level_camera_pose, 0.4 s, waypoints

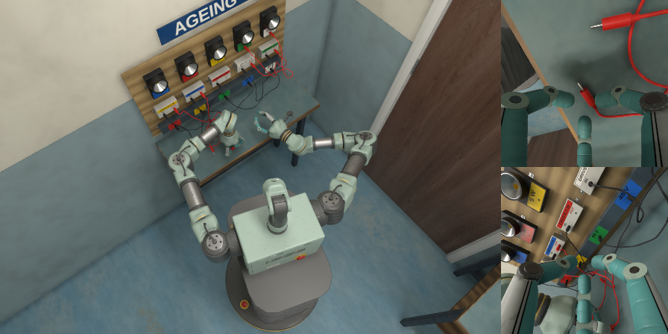R -4 1329 937, -72 0 69, 0 100 0, 22, tips 0 -19 146, 16 10 147, -16 10 147. L -143 1471 848, 0 100 0, -73 0 68, 29, tips 0 23 132, 19 -11 133, -20 -11 132. Base. Camera 2298, -3 89 45, 100 3 0
R499832484428500569500600500022t500500500i500500500m500500500 L464868462500600500427500568029t500500500i500500500m500500500 B500500500

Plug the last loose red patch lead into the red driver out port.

Rm500500499 L464875462500600500426500568020t500495500i495502500m504502500
